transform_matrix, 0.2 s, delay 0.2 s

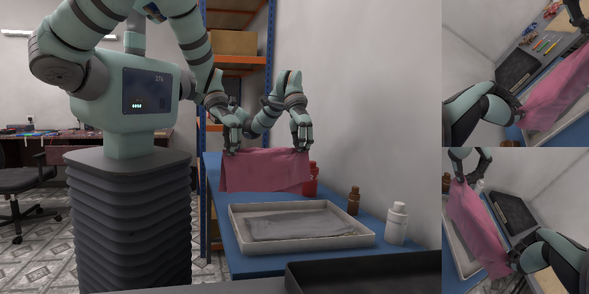R 402 -2 189, 0 0 -100, 89 -46 0, 0, tips 12 34 103, 17 46 105, 4 46 105. L 533 141 190, 0 1 -100, -73 68 1, 0, tips 14 -35 103, 17 -48 105, 3 -48 105. Base. Camera 693 -485 308, -54 82 -19, 83 55 1
right matrix: 0.457 0.889 -0.002 0.402 0.889 -0.457 -0.002 -0.002 -0.003 -0.001 -1.000 0.189; gripper: 0.000; thumb: 0.012 0.034 0.103; index: 0.017 0.046 0.105; middle: 0.004 0.046 0.105
left matrix: -0.684 -0.730 0.000 0.533 -0.730 0.684 0.011 0.141 -0.008 0.008 -1.000 0.190; gripper: 0.000; thumb: 0.014 -0.035 0.103; index: 0.017 -0.048 0.105; middle: 0.003 -0.048 0.105
base: 0.000 0.000 0.000

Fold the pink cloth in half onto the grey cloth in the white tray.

right matrix: 0.457 0.889 -0.001 0.401 0.889 -0.457 -0.004 -0.002 -0.004 0.001 -1.000 0.190; thumb: 0.014 0.045 0.099; index: 0.017 0.037 0.102; middle: 0.003 0.042 0.103
left matrix: -0.684 -0.730 0.001 0.532 -0.730 0.684 0.009 0.142 -0.007 0.006 -1.000 0.191; thumb: 0.014 -0.038 0.103; index: 0.017 -0.046 0.104; middle: 0.003 -0.047 0.105
base: 0.000 -0.008 -0.088
